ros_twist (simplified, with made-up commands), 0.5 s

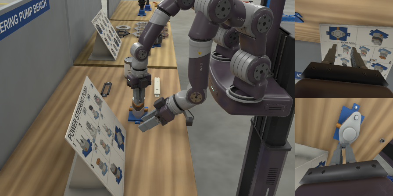R 448 -16 102, 0 0 -100, -84 -54 0, 15. L 414 247 148, 75 -13 -65, 17 99 0, 45. Base. Camera 394 1160 729, 1 -89 -46, -100 -3 2

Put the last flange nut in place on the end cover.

right_twist: {linear: {x: 0.000, y: 0.000, z: 0.004}, angular: {x: 0.00, y: 0.00, z: 0.00}}
right_gripper: {position: 0.030}
left_twist: {linear: {x: 0.000, y: 0.000, z: 0.000}, angular: {x: 0.00, y: 0.00, z: 0.00}}
left_gripper: {position: 0.045}
cmd_vel: {linear: {x: 0.000, y: 0.000}, angular: {z: 0.000}}
